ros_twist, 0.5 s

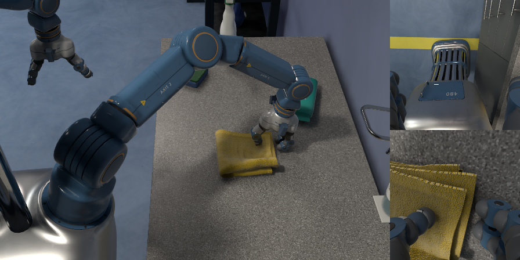R 284 -632 34, 0 23 -97, 0 -97 -23, 42, tips 0 -33 116, 15 31 117, -15 32 118. L 373 -64 260, 0 0 -100, 0 -100 0, 115, tips 0 72 116, 15 -71 117, -15 -71 117. Camera -643 -330 1036, 70 -6 -71, -10 -100 -1

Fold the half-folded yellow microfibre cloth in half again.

right_twist: {linear: {x: -0.001, y: 0.019, z: 0.005}, angular: {x: 0.00, y: 0.00, z: 0.00}}
right_gripper: {position: 0.013}
right_thumb: {thumb_x: 0.000, thumb_y: 0.032, thumb_z: 0.000}
right_index: {index_x: 0.000, index_y: -0.031, index_z: 0.001}
right_middle: {middle_x: 0.000, middle_y: -0.032, middle_z: 0.000}
left_twist: {linear: {x: 0.000, y: 0.000, z: 0.000}, angular: {x: 0.00, y: 0.00, z: 0.00}}
left_gripper: {position: 0.115}
left_thumb: {thumb_x: 0.000, thumb_y: 0.000, thumb_z: 0.000}
left_index: {index_x: 0.000, index_y: 0.000, index_z: 0.000}
left_middle: {middle_x: 0.000, middle_y: 0.000, middle_z: 0.000}
